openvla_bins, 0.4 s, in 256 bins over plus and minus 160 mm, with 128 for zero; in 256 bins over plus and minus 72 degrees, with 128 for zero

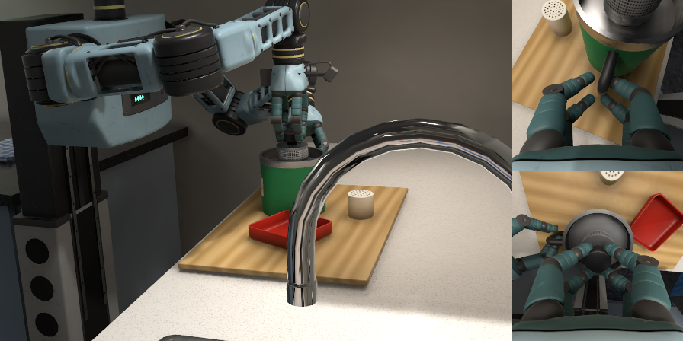R 65 -70 1385, 4 96 27, -21 27 -94, 15, tips 20 -14 130, 19 17 130, -19 11 130, -19 -10 129. L 104 -10 1506, 6 91 -42, -100 5 -2, 8, tips 19 12 131, 19 -12 131, -19 -12 131, -19 12 131. Camera 473, -4 -96 -27

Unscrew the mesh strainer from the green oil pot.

128 128 127 124 51 106 0 128 128 128 128 128 128 128 128 128 128 128 128 128 128 128 128 128 128 17 128 128 128 128 128 128 128 128 128 128 128 128
